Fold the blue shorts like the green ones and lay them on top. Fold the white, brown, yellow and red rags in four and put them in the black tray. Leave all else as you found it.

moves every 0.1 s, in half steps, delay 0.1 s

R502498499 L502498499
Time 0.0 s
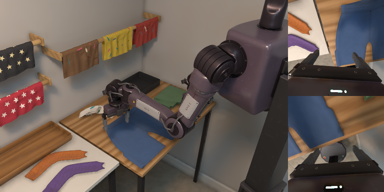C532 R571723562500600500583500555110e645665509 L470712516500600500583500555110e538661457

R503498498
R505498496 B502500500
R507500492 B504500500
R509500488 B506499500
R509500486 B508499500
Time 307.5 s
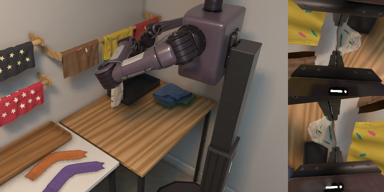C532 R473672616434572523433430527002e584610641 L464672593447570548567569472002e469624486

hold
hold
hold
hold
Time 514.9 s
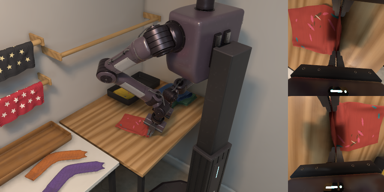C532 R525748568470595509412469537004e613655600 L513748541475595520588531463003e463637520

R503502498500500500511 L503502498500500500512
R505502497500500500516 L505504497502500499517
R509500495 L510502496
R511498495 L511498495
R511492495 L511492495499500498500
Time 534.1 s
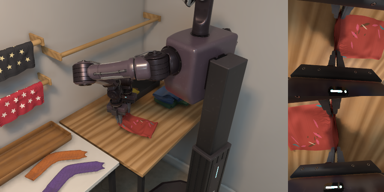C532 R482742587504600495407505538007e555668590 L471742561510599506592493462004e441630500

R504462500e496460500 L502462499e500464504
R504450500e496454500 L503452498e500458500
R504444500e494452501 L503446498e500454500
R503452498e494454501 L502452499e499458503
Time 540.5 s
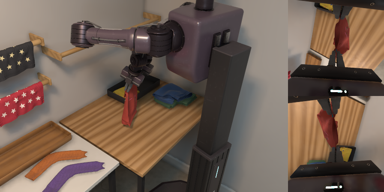C532 R493686584467594511414466538003e566600628 L482686559473593523586534462004e442592510

hold
hold
hold
hold
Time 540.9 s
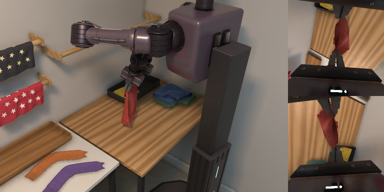C532 R493686584467594511414466538003e566600628 L482686559473593523586534462004e442592510

hold
hold
hold
hold
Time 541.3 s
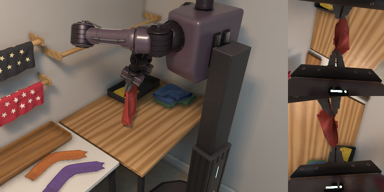C532 R493686584467594511414466538003e566600628 L482686559473593523586534462004e442592510

hold
R490496504501500502500 L492496502501500502500
R476494507501500506500 L479492508500500504500
R462492511502498508500 L465490512502498508500
R455492514504498507500 L456492513502498508500
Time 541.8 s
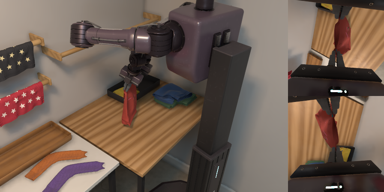C532 R491686585466593511415464538003e565600627 L479686559472593524585536462004e441592508

R450492514504498510500 L452494513502498508500
R449496513504498510500 L452496513504498510500
R451502512502498508500 L452500513504498510500
R451506512502500508500 L452506513502500508500
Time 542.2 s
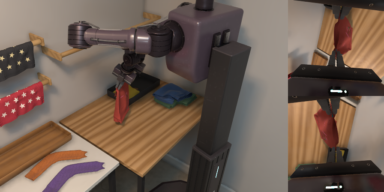C532 R479685589460591513417458536003e562600625 L468685563465590525584542464004e441591503

R453516512502500508500 L453518512501500506500
R461528510503500505500 L460530508501500506500
R483540503e483516484 L482540502e500512500
R503546498500500500500 L503546498500500500500
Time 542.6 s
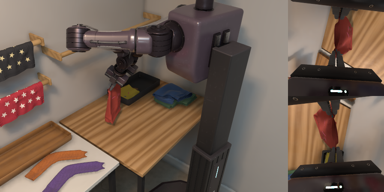C532 R468689591456589515418454535003e558603622 L458689565461588526581546465004e440592498

R517548494499500498500 L517546494500500496500
R524546490498500497500 L525546491500500496500
R530544488498500497500 L530542488498500497500
R534540486498500497500 L536540485497500495500
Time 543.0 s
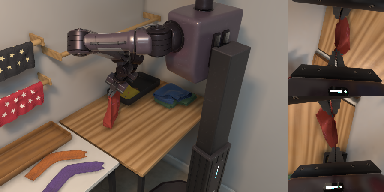C532 R470700590458589514418455535003e557608620 L459700564463589526582545465004e440597500

R540540485497500495500 L540540485499500494500
R542538484497500495500 L542540484500500496500e505522520
R540538485498500497500e506516499 L540538485498500497500
R538538486498500497500e505516497 L538536486498500497500
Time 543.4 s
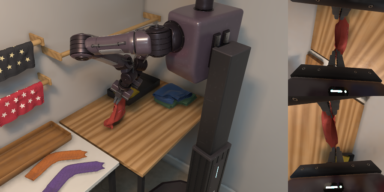C532 R478709587461591513416459536003e560613621 L467709561466591524584541465004e442602503

R538536486498500497500e506514499 L538536486500500496500
R540536485500500496500e508518498 L537536484500500496500
R539536483e507520496 L539536483498500497500
R539536483498500497500 L542536484498500497500
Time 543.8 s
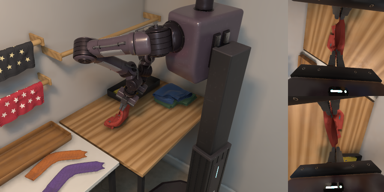C532 R486718584464592512415462536003e561616620 L475718558469592523585538464004e443608507

R540536485 L542534484498500497500e512536504
R542536484498500497500 L542534484498500497500e512542493
R542536484 L540534485
R540534485498500497500 L540534485501502497500
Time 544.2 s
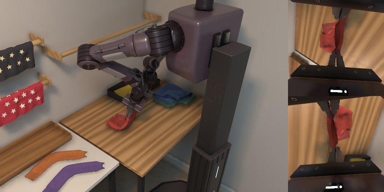C532 R495726580466593510414465537003e564621620 L484726554471593521586535464004e446616508

R540534485 L542534484500502496500
R542536484499500498500 L541536482
R542534484 L541534482499500498500
R541534482499500498500 L542534484
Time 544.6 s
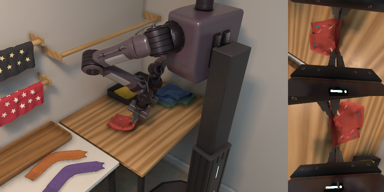C532 R503734577468594510413467537003e566625619 L492734550473594521587533463004e450623511

R542532481 L543532483499500498500
R543532483501500497500 L542530481e523526519
R543528483 L542528481501500497500
R543526483499500498500e527524498 L543526483
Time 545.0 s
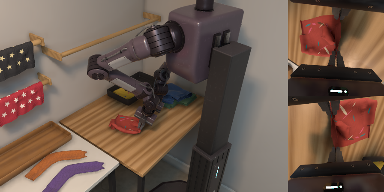C532 R512742573469595509413468537003e569629618 L501742547474594520587532463004e455630514

R542522484e531524500 L541522482
R537518484e528520499 L538518486
R528512488e523516500 L529512489
R521508492e519512500 L520508490
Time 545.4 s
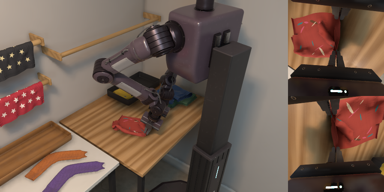C532 R521747569470595509413469537003e575634617 L510747543475595521587531463004e460636516

R511504495e512506500 L511504495
hold
hold
hold
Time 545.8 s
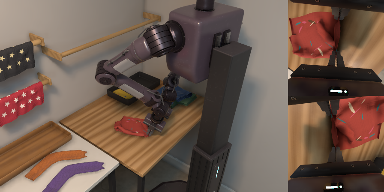C532 R523748568470595509413469537003e577636617 L513748542475595521587531463004e462638517

hold
R502498499
L499498498
hold
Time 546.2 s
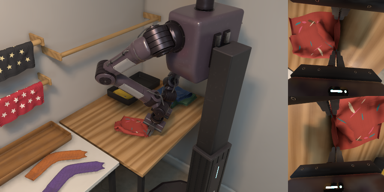C532 R523748568470595509413469537003e577636617 L513748542475595521587531463004e462638517

hold
hold
L502500499498500501500
L502500499498500501511
L503502498
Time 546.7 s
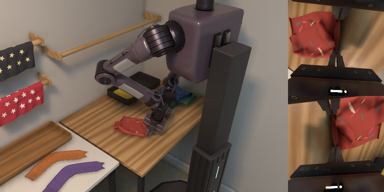C532 R523748568470595509413469537003e577636617 L512748542475595520587531463004e462638516

L508500498500500500518
L511498495
L510492496
L508486498
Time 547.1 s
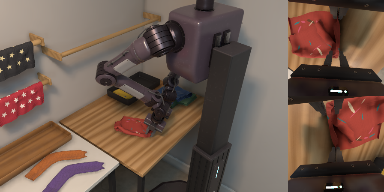C532 R523748568470595509413469537003e577636617 L513748542475595520587531462022e462638516

L505478497499498498500
L502468499495498496500
L493456500493498493503
L481448500494500490500e467472469
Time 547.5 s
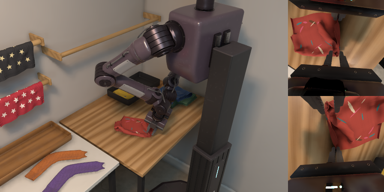C532 R523748568470595509413469537003e577636617 L514743541476595518588529463022e460638512

L471454502495500491500
L465472505496500493500
L455486511498500492500
L439488519498500492500
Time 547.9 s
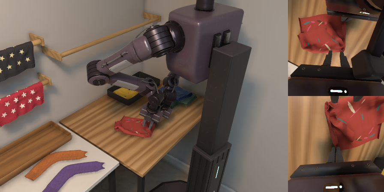C532 R523748568470595509413469537003e577636617 L508734542483598514590521462025e453632506

L433488525496500490500
L436490530496500490500e478460488
L439494535496500490500e487468501
L442496540495500491500
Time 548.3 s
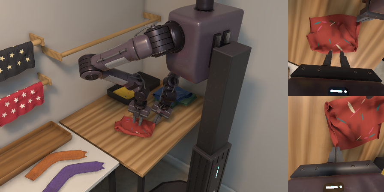C532 R523748568470595509413469537003e577636617 L494732547490599512591514461025e447622501

L445500548495500491500
L448504560496500490500
L452506567498500492500
L461510571498500492500e513502555
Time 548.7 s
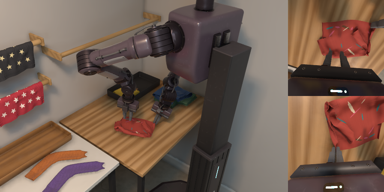C532 R523748568470595509413469537003e577636617 L481733558498600508592505461025e446619504

L472516569496500493500
L485518563497500495500
L499524552499500494500
L508532544
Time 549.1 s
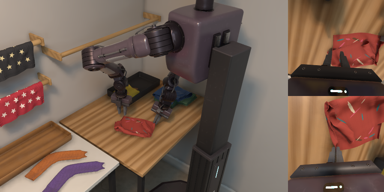C532 R523748568470595509413469537003e577636617 L474736574503600505592499461025e450620515

L514532534499500498500
L516528523
L511518514
hold
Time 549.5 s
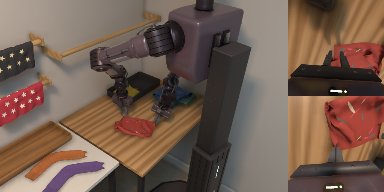C532 R523748568470595509413469537003e577636617 L476743582506600504592496461025e456626524

hold
hold
hold
L498510501500500500495
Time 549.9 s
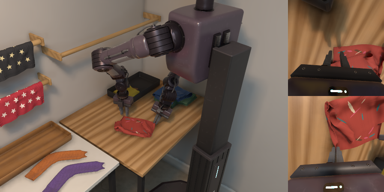C532 R523748568470595509413469537003e577636617 L477744583506600504592497461025e457626525

L498524501
L499526498
L499522498
L502516499
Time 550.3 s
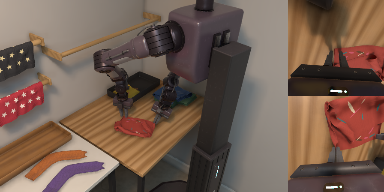C532 R523748568470595509413469537003e577636617 L476748583506600504592496461020e459629526

L504508500
hold
L502502499500500500493
hold
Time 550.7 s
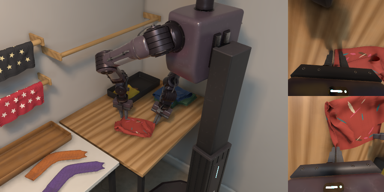C532 R523748568470595509413469537003e577636617 L476751583506600504592496461020e461630526

hold
hold
hold
hold
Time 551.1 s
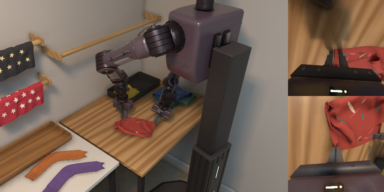C532 R523748568470595509413469537003e577636617 L476751583506600504592496461014e461630527

L501502497501500502493
L501502497501500502493
L499502498500498500495
hold
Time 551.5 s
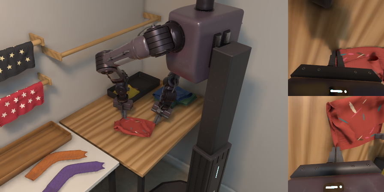C532 R523748568470595509413469537003e577636617 L476751583505600504592497461004e461630526

L501502497
hold
hold
hold
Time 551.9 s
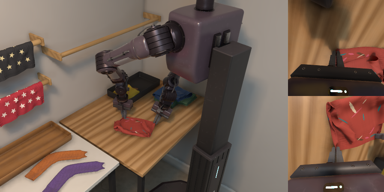C532 R523748568470595509413469537003e577636617 L476751583506600504592496461002e461630526

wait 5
L501498497
L501494497
L501488497
L503484498
L503488498
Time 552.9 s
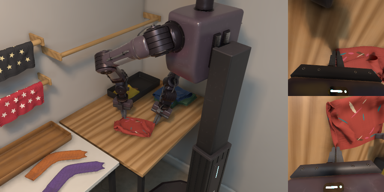C532 R523748568470595509413469537003e577636617 L476749583506600504592496461002e460629526

hold
hold
hold
R499490498 L501490497
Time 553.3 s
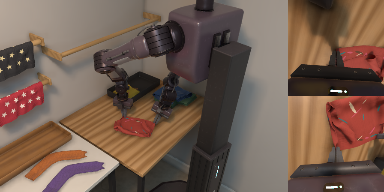C532 R523748568470595509413469537003e577636617 L477748583506600504592496462002e459629525

R498478497499498498500 L501478494502502499500
R497468495497498495500 L500466493e480478491
R499460494499500494500 L502460492e480474491
R499456494499500494500 L502456492e481476488
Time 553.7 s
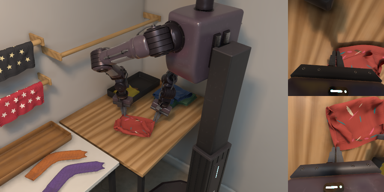C532 R523743567472596507412472537003e578635618 L476743582506600505592496461002e456626523

R499458494499500494500 L500456493e483478487
R499458494497500495500 L499456491e484478489
R499456494498500497500 L499456494e485478488
R500460493500500496500 L499460494e488480491
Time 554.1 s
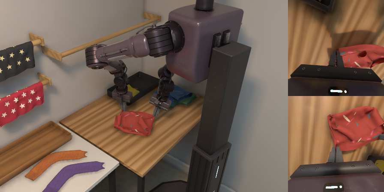C532 R522733566476597506410476537003e578633620 L476733580506600505592496461002e452621520

R500466493500500496500 L501466494
R501474494498500497500 L501474494
R501482497 L501482497501500502500
hold
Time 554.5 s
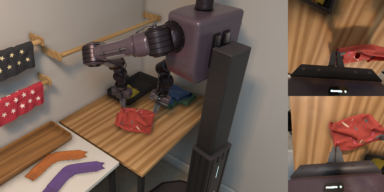C532 R522727565479598505410479538003e578632621 L475727579506600505592496461002e449617518

L502496499500500500500
hold
hold
hold
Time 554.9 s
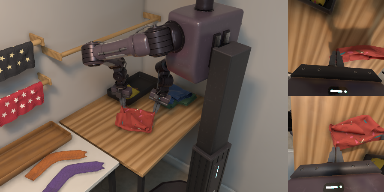C532 R521726565479598505410479538003e578632621 L475726579506600505592497461002e449616517

hold
hold
hold
R501500497
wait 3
R503486498 L501486497
